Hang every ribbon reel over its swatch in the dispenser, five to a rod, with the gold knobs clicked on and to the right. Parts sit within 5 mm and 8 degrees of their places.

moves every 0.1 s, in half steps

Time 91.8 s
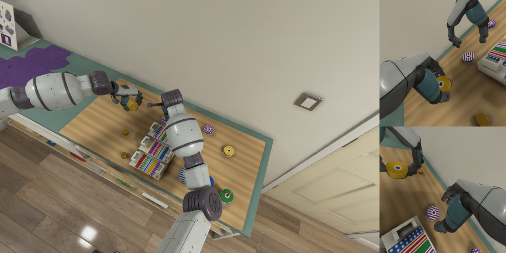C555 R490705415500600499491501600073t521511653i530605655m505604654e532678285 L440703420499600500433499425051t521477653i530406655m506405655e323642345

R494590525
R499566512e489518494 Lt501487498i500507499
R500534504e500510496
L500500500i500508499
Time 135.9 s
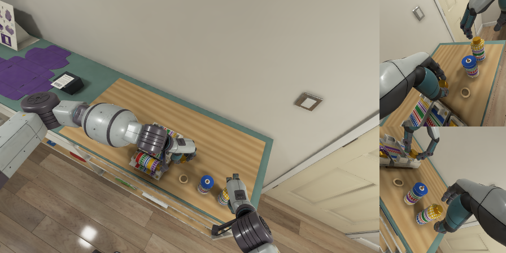C555 R567685295525596513498487599073t521511653i530605655m506605655e587611155 L515686334501600500411501455024t521465653i530420654m506420655e382646359

R591530454489496466500e488406492 L586490438500510500500i500503500
R587552455489496467500 L590488437502510499500t500495499
R578572459490496469500 L591486436501508497500e602490486
R566580465493496475500 L583492442499508498500
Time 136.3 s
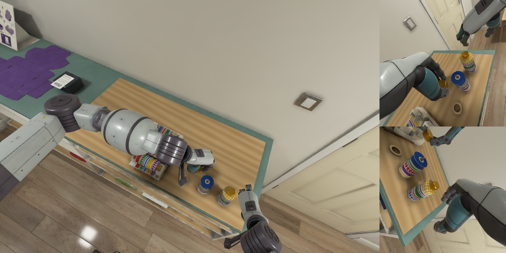C555 R584692287543590507494495600073t521511653i529605655m506605655e586599154 L530684323501600500408501460024t521465653i530420655m506420655e403646356

R550568475493498481500 L565492455499506498500t500496499i500502499m500501500
R533542485496500486500 L542490472501504497500
R512522492 L517496485t500497499
hold
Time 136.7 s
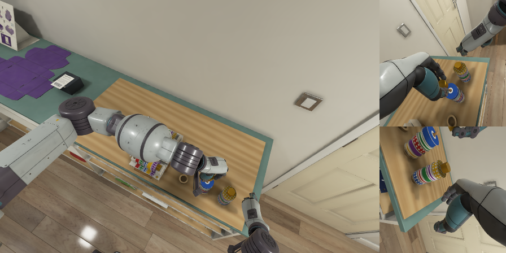C555 R594704282554584505492499600073t521511653i529605655m506605655e586604154 L543683314502600500407502464025t521465653i530420655m506419655e414645354

L498500501500500500500m500502499
Lt501494499i499504499
Lt501493499m500503499
Lt501492498i500505499
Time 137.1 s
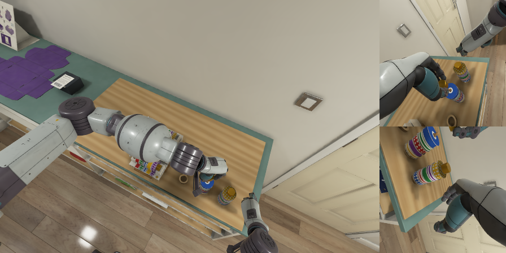C555 R593704282554584505492500600073t521511653i529605655m506605655e586604154 L543683314502600500407502464024t521465653i530420655m506420655e414645354

Li500505499
L498506501t500494499
L498522501i500504499
L498534501499500498500
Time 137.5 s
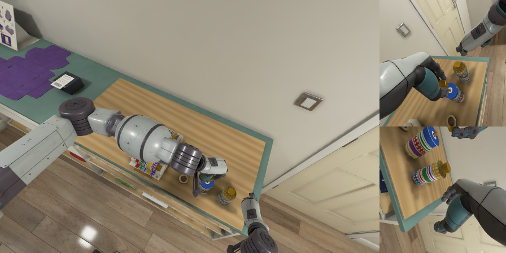C555 R593704282554584505492499600073t521511653i529605655m506605655e586604154 L543685314502600500407502464024t521465653i530420655m506420655e413646354

L501540502t500494499
L501534502t500495499i499503499m500501500
L500526500t500496499i499502499
L500518500
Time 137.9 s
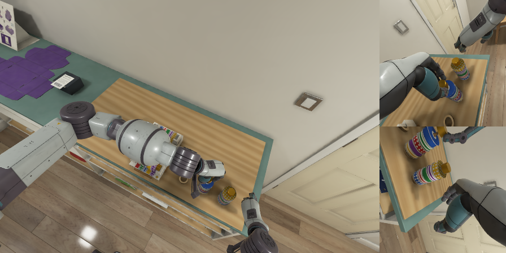C555 R593704282554584504492500600073t521511653i529605655m506605655e586604154 L543691315503600500407502464025t521465653i530420655m505419655e412651353

L499518498e496504500
L500514500
L500508500
Lt500495499i500503500m501502499
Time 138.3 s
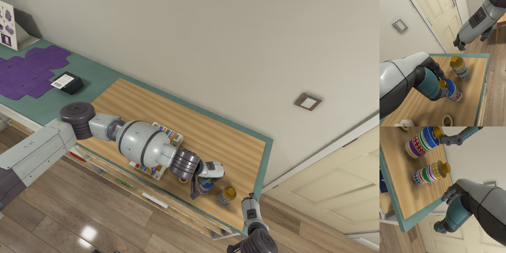C555 R593704282554584505492499600073t521511653i529605655m506605655e586604154 L542694315503600500407502464025t521465653i529420654m505419655e412651353

hold
hold
L500502500t500497499i500502499
L500504500t500499500i500500499m499500500
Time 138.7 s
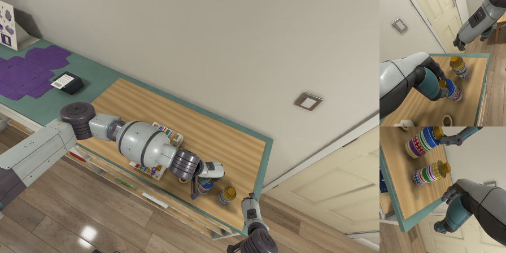C555 R593704282554584504492500600073t521511653i529605655m506605655e586605154 L542694315503600500407502464025t521465653i530420655m506419655e412652353

Lt500501500i500499500
Li500499500m500499500
L500498500t500501500i500498500m500498500
L500494500t500501500
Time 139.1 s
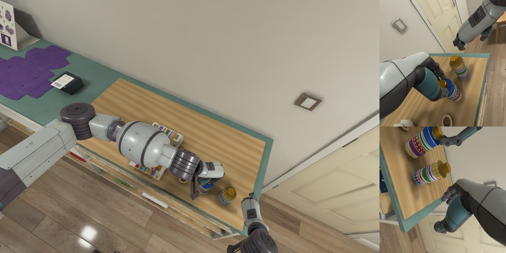C555 R593704282554584504492500600073t521511653i529605655m506605655e586604154 L542695315503600500407502464028t521466653i530419655m506418655e412652353

L500480500t500505500i500495500m500495500
L503468501t500508500i500493500m500492500
L511468506i500493500
L522478510499500503500
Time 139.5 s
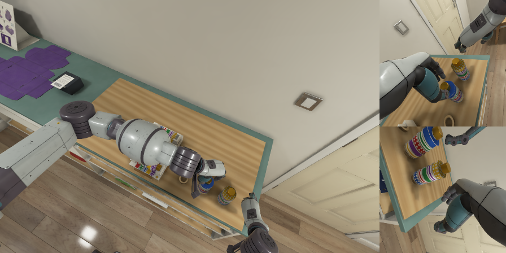C555 R593704282554584505492500600073t521511653i529605655m506605655e586604154 L543690315503600500407503464041t521473653i530412655m506411655e413649353

L534490517500500504500
L540502519503500505500
L531518514
L514526507e511504495
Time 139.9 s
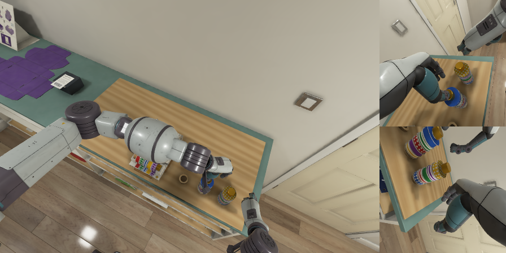C555 R594704282554584504493500600073t521511653i529605655m506605655e586605154 L550690318499600500407500464044t521474653i530410655m505410655e419648352

L503530501
L498536501
L499536503
hold
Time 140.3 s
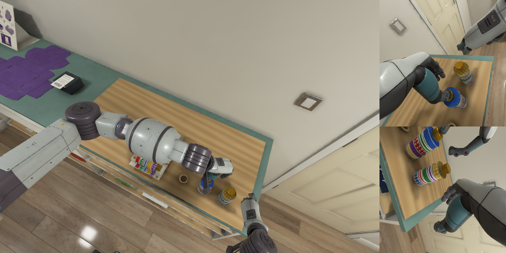C555 R593704282554584505492499600073t521511653i529605655m506605655e586605154 L550691318499600500407499464044t521474653i530410655m505410655e420648351

Lt501500501
hold
hold
L499514503t502503501i500496500m500496500
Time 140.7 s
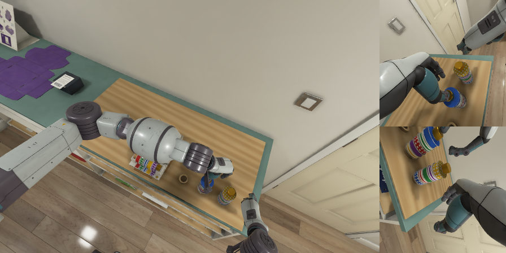C555 R593704282554584504492500600073t521511653i529605655m506605655e587605154 L550691318497600499407497464045t521475653i530410655m505410655e420647351

L497494503t502508501i500493500m500493500
L494476507t502513500i500490500m500490499
R499494503 L484462512502498495500t501516500i500489500m500489500
R485478507 L459458517501494497500t499509500m500492500e462476518
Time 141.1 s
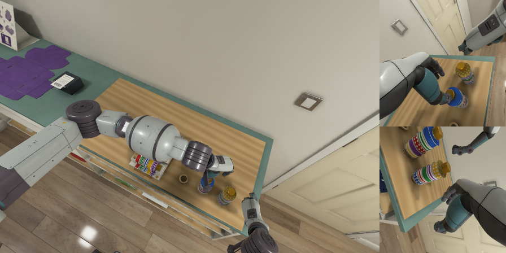C555 R594704282554584504492500600073t521511653i529605655m506605655e586604154 L549687319499600500407499464066t523486653i530400655m505400654e418646352

R470460516 L436466528502492499500t499503500e440478523
R452440529 L413480540500490500500e417488525
R440428537 L403494547500488500500e404500522
R437434540 L408502545498488501500e407502519
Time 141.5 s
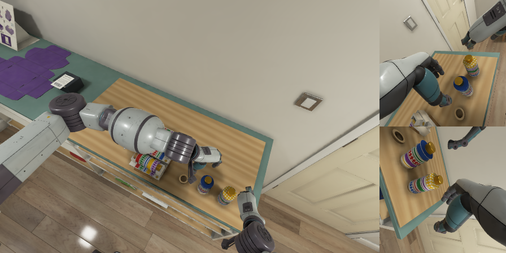C555 R585693287554584505492499600073t521511653i529605655m506605655e587608155 L533682326500600501410500457074t522490653i530396655m505395655e403644357

R442450538 L422502536498490501500e420500513
R445464534 L431502532499490503500
R444474537 L435500530501490502500
R439488539 L433500531501490502500
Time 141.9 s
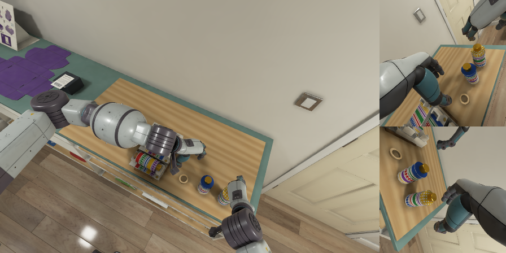C555 R574684294554584505492499600073t521511653i529605655m506605655e587638159 L519682333500600501413500451074t522490653i530396655m505395655e388644359

R432496543 L430502535498492501500
R421496552 L417502540498490501500e415492502
R409500560 L405502546500488500500e400490498
R401504563 L395500549500486500500e390490491
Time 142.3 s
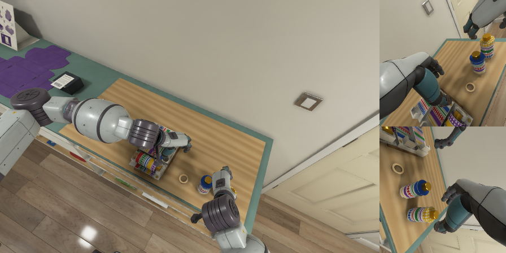C555 R559684304554584505492499600073t521511653i529605655m506605655e584666178 L502683341500600501417500445074t522489653i530396655m505395655e371643359

R404508560 L395500549500486500500e388492486
R422528547 L395502549498486501500e390490480
R446554531 L395502549499486503500e390490476
R474582516 L395500549499486503500e392488471
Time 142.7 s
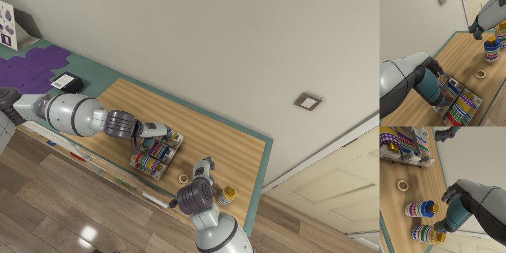C555 R543689314554584505492500600073t521511653i529605655m506605655e577682198 L481683351500600500423500437074t522489653i530396655m505395655e348642355

R489602505 L397500548501486502500e392486466
R497598499 L397502548500486500500e394484461
R500576500 L395500549500486500500e396482456
R500542500 L395500549498488501500e400480451
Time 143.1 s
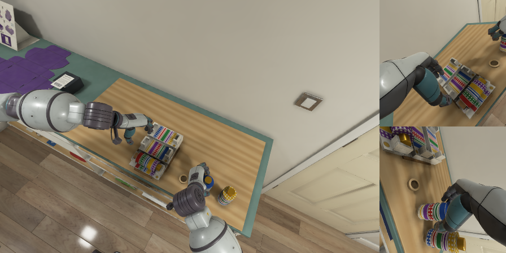C555 R542707315554584505492500600073t521511653i529605655m506605655e573688193 L460682360500600501429500430074t522489653i530396655m505395655e326639348

R500518500 L399502549499488503500e409478452
L416500541501488502500
L435500530501490502500
L464500517
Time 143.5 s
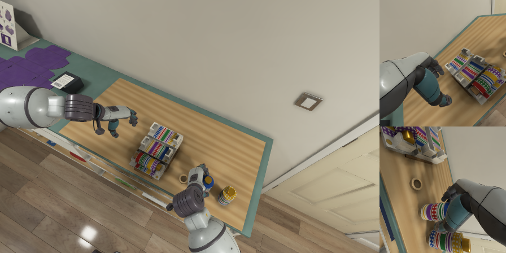C555 R542709315554584505492499600073t521511653i529605655m506605655e573689191 L442682368499600501435500424074t522489653i530396655m505395655e310635339

hold
L501502502500500500500
hold
hold
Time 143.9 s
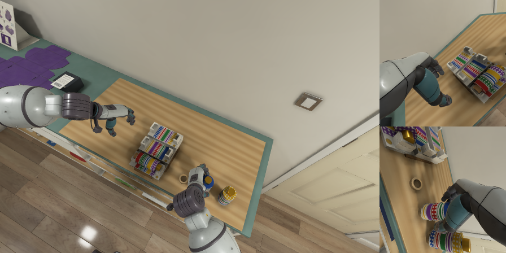C555 R542709315554584505492499600073t521511653i529605655m506605655e573689191 L440683369499600500435500424074t522489653i530396655m505395655e309635338

R498506501t500503500i500497500m500496500
R498512501t500506500i500494500m500493500
R500516500t500510500i500491500m500490499
R502514499t500510500i500490500m500494499
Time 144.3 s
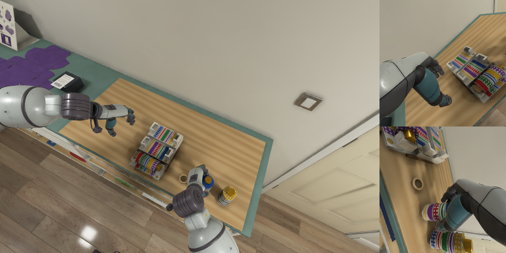C555 R541711315554584505492499600062t521516653i529599655m506599655e572689191 L440683369499600500435500424074t522489653i530396655m505395655e309635338

R502510499t500503500i500495500m500494500
R500508500t500498500i500499500m500499500
Rt501517497i500489498m500494499
Rt503538491i500477495m500489497
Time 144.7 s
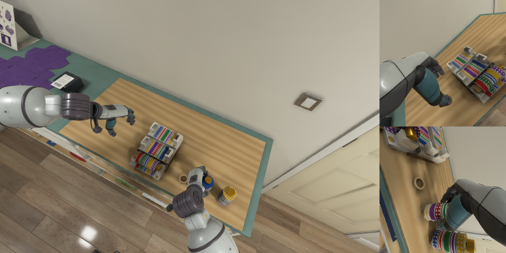C555 R542712315554584505492499600054t521519653i529594655m506594654e572690191 L440683369499600501435500424074t522489653i530396655m505395655e309635338

R500496500t505547485i500471492m500485495
R500492500t504540489i500474494m500487496
R500486500t504536491i499475494m501485496
R500484500t503529494i499479496m501488498
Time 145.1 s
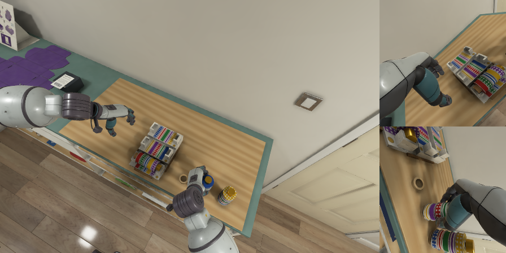C555 R542711315554584505492499600050t521522653i530593654m506593654e572689191 L440683369499600500435500424074t522489653i530396655m505395655e309635338

Rt502523495i499484497m500491498
Rt501516497i500489498m500494499
R500498500t501512498i500491499m500495499
Rt500509499i500493499m500496499
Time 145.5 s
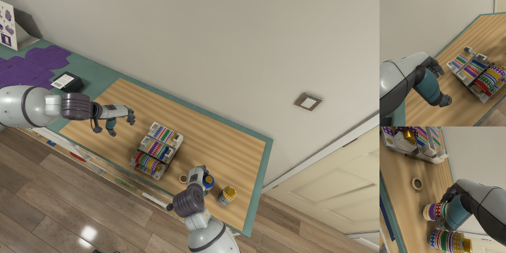C555 R542710315554584505492499600052t522521653i530593655m506593655e572689191 L440683369499600500435500424074t522489653i530396655m505395655e309635338

Rt500508499i500494499
Rt500511499i500493499
Rt500514498i500491499m501495499
R500496500t501517498i500490499m501494499
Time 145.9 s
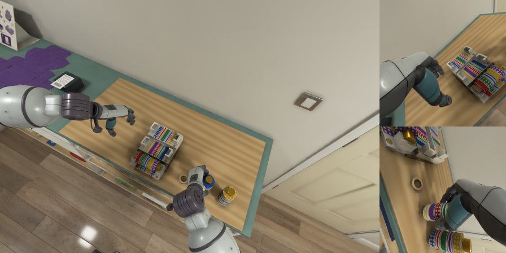C555 R542709315554584505492499600052t522520653i530593655m506593654e572689191 L440683369499600500435500424074t522489653i530396655m505395655e309635338

R498478501
R495456504501500502500
R487440510502500510500t501515498
R478442519506502517500t500513498i499492498m500495498
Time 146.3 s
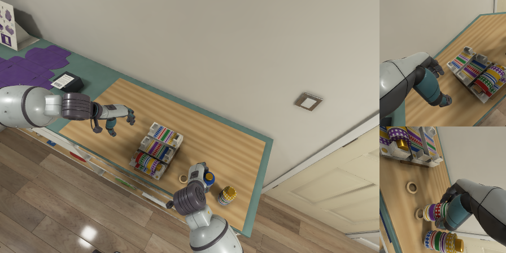C555 R540701316551586506492498600052t522521653i530593655m506593655e573688195 L440682369499600501435500424074t522489653i530396655m505395655e309635338

R467454529507504525500t500512499m500495499
R460470536511506533500t500511499i499493499m500496499
R455482541512506536500t501513498i500492499m500495499e478528532
R453488542512506536500t501516498i500491499
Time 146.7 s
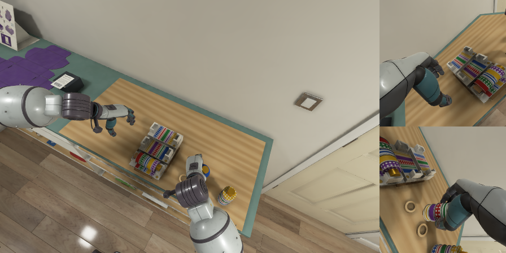C555 R531695324531594511497490599052t522520653i530593655m506593655e570692202 L440683369499600500435500424074t522489653i530396655m505395655e309635338

R453488542512504536500
R453490542513504538500t501515498
R453490542513504538500t501514498i499492499
R452492540512506536500
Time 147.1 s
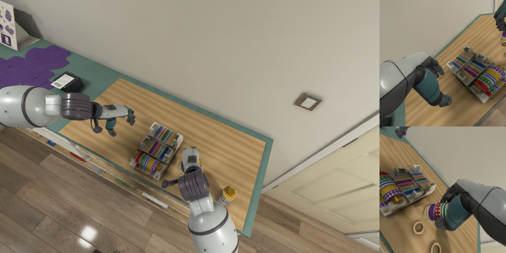C555 R520693332506598518504482598052t522520653i530593655m506593655e564699207 L440683369499600501435500424074t522489653i530396655m505395655e309635338

R452494540512506536500
R453496542512506536500t501513498
R453498542513506538500
R453502542513506538500
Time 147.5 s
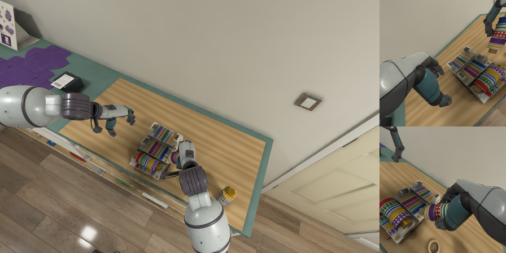C555 R510693341482595526514476596052t522520653i530593655m506593655e554708211 L440683369499600501435500424074t522489653i530396655m505395655e309635338

R452508540513504538500
R452512540514504535500
R452518540512506536500
R450522541512506536500
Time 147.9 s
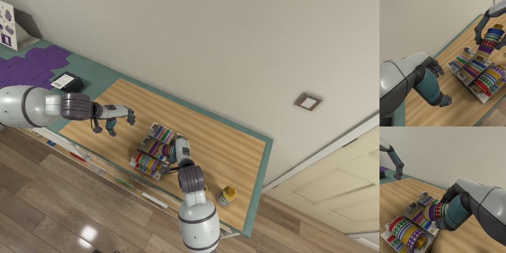C555 R499695349460585534524473594052t522520653i530593655m506593655e542717212 L440683369499600501435500424074t522489653i530396655m505395655e309635338

R450524541513506538500
R452528540515506537500
R452532540512506536500
R454536539511506534500
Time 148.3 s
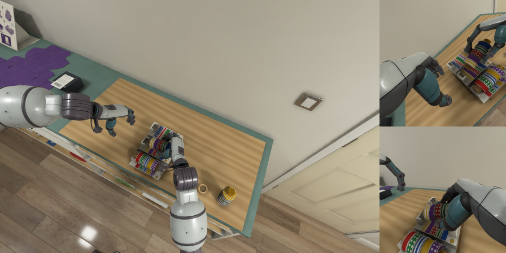C555 R489700358441569542534473590052t522520653i530593655m506593655e527726211 L440683369499600501435500424074t522489653i530396655m505395655e309635338

R460534532512506530500
R470528525508504523500
R484516512505502511500
R495506504502502504500
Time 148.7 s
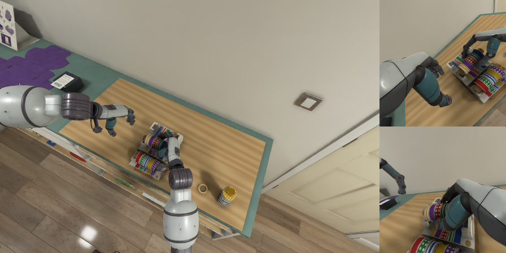C555 R483704363434558547539474588052t522520653i530593655m506593655e517730211 L440683369499600501435500424074t522489653i530396655m505395655e309635338

hold
hold
hold
hold
R498510501
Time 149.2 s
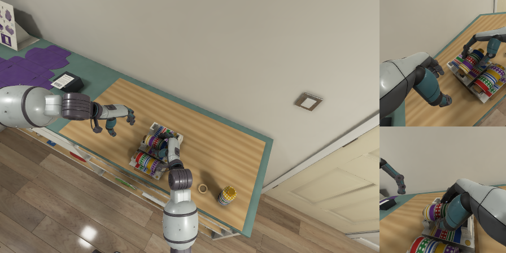C555 R483704363434558547540474588052t522520653i530593655m506593655e516731210 L440683369499600500435500424074t522489653i530396655m505395655e309635338

R497522499
R497526499
R500520500
R498512501
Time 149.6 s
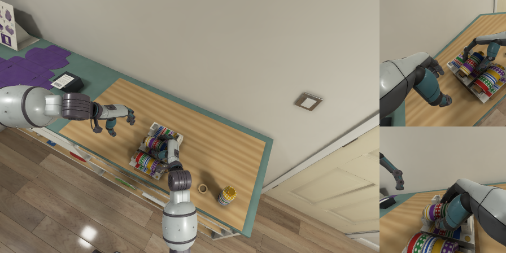C555 R483709363434558547540474588052t522520653i530593655m506593655e516731208 L440683369499600500435500424074t522489653i530396655m505395655e309635338

R496510502501500502500
R498510501503500505500
R500514500504500509500
R504516498505500511500
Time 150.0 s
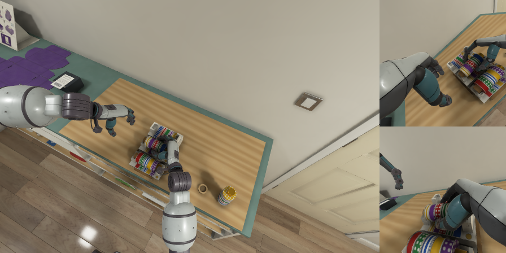C555 R482711363432555548541474587052t522520653i530593655m506593655e515731207 L440683369499600500435500424074t522489653i530396655m505395655e309635338

R504516498505500511500
R504508498t500514498
hold
hold
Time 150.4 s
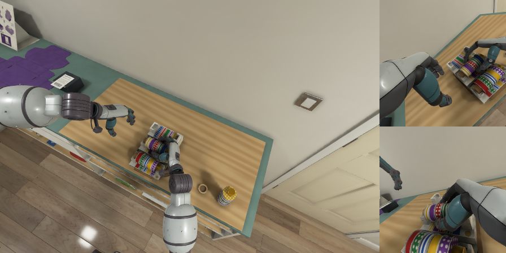C555 R483712363429551549542474587052t521520653i530593655m506593655e515732205 L440683369499600501435500424074t522489653i530396655m505395655e309635338

hold
R500502500t501510499i500494499m500496499
Rt500503500i500498500m500499500
R500502500t500499500i500501500m500501500
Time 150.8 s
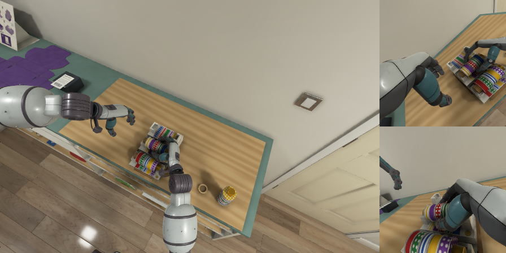C555 R483713363429551549542474587054t521519653i530593655m506594655e515732205 L440683369499600500435500424074t522489653i530396655m505395655e309635338

hold
R500500500i500501500m500501500
R500494500t500499500i500501500m500501500
R500476500t500497500i500503500m500503500
R500456500t500493500i500508500m500507500
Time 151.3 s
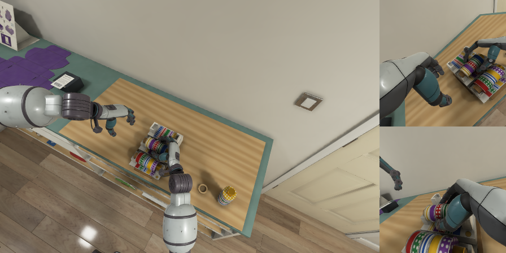C555 R483711363429551549542474587057t521518653i530595655m506595655e515732205 L440683369499600500435500424074t522489653i530396655m505395655e309635338

R502428499t501492500i500510500m500510500
R505410496499500498500t501495500i500507500
R515410489497500493500m500504500
R528428480493498485500
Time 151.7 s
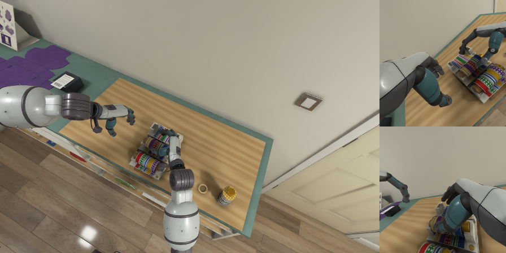C555 R484695362431553549541473587073t521511653i530604655m506605655e517730211 L440683369499600500435500424074t522489653i530396655m505395655e309635338

R547454467491498476500
R561470456488498468500
R570484450485498463500
R571486449482498462500
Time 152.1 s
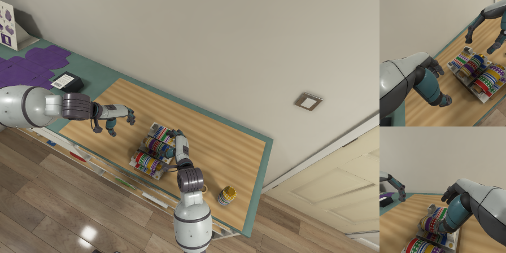C555 R495689353443569544535473590074t522511653i530604655m506605655e532723211 L441683369499600500435500424074t522489653i530396655m505395655e309635338

R571490449482498462500
R571492449482498462500
R571492449482496462500
R571492448482496462500
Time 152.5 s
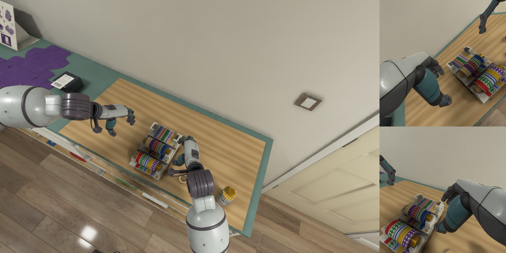C555 R510688343463586534527475593074t522511653i530604655m506605655e550712207 L440683369499600500435500424074t522489653i530396655m505395655e309635338

R571492448482498462500
R571494449482498462500
R570494450484498461500
R570494450484498461500
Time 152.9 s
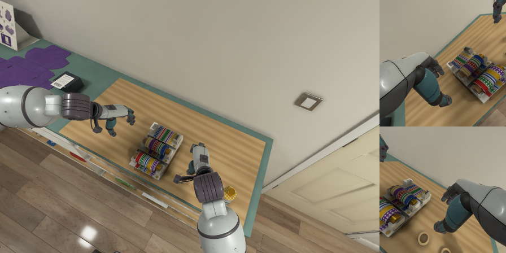C555 R524688333484596525521479596074t522511653i530604655m506605655e563700202 L440683369499600500435500424074t522489653i530396655m505395655e309635338

R569496448482498462500
R570494450482498462500
R570496450483498464500
R569496448483498464500
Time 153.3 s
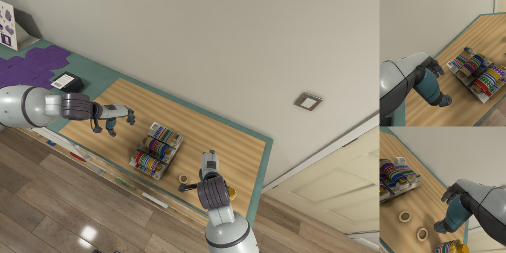C555 R541687321513598513514485598074t522511653i530604655m506605655e573689195 L440683369499600500435500424074t522489653i530396655m505395655e309635338

R569498448482500462500
R569498448484500461500
R570502450482498462500
R568506451483498464500
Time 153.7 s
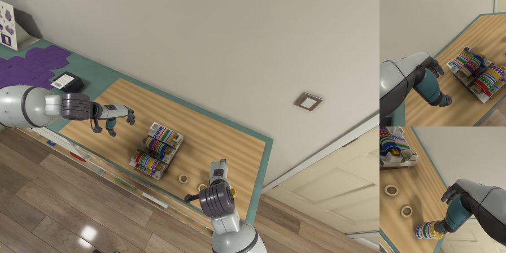C555 R556686311538592502511493599074t522511653i530604655m506605655e580677187 L440683369499600500435500424074t522489653i530396655m505395655e309635338

R556522459486500469500
R543540469489500476500
R525570482493500485500
R512594492497500493500
